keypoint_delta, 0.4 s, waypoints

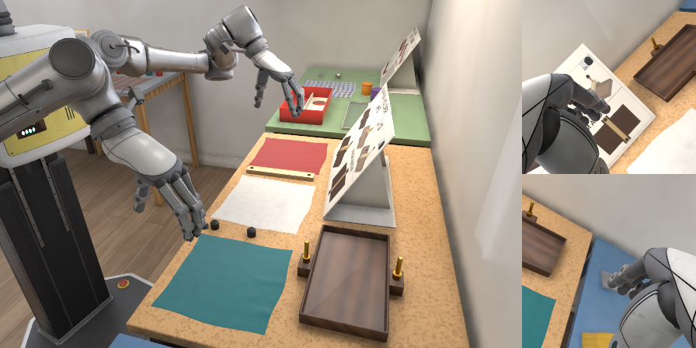R -159 353 489, 0 100 0, 86 0 -50, 104, tips 9 -10 133, 25 112 135, 7 113 135, -11 113 131. L 29 350 961, 0 100 0, -86 0 50, 104, tips 9 10 133, 25 -112 135, 7 -113 135, -11 -113 131. Base. Camera 627, -1 50 87, 100 3 0

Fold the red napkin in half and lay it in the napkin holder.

R498500497500500500500500500 L498498497500501500500501500 B501524511
